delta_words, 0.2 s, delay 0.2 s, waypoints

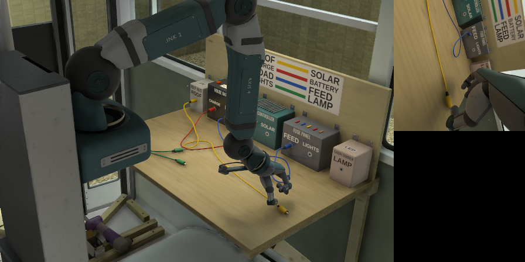R 242 771 1154, 36 89 -28, 61 0 80, 30, tips 16 16 107, 16 78 107, 6 44 74. Base. Camera 806, 0 44 90, 100 -1 0

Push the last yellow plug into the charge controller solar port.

R right 10 down 25 near 10 tipaway 8 cw 9 close 8t501505499i501493500m500500500 B500500500
